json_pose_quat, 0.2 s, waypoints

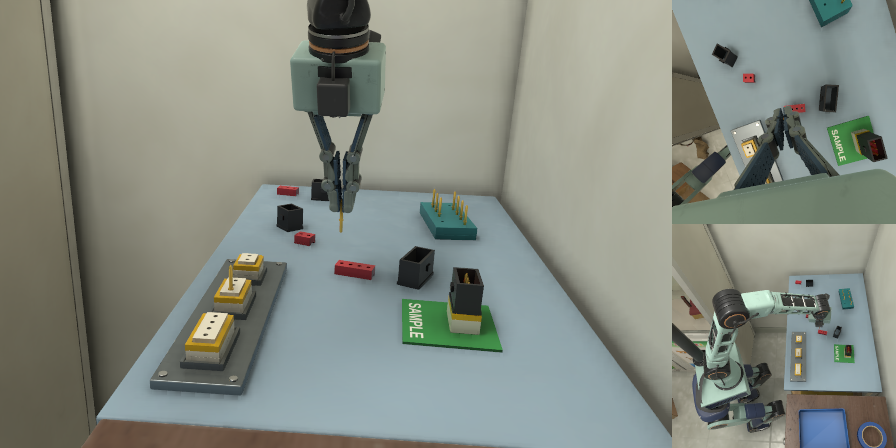R 538 89 107, 15 26 -95, 89 -46 1, 3. Base. Camera 306 -566 301, 31 90 -32, 95 -31 4
{"arm": {"position": [0.538, 0.089, 0.107], "rotation": [0.073, -0.844, -0.515, -0.134], "gripper": 0.003}, "base": [0.000, 0.000, 0.000]}

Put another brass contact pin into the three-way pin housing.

{"arm": {"position": [0.482, 0.058, 0.106], "rotation": [0.080, -0.836, -0.529, -0.124], "gripper": 0.000}}
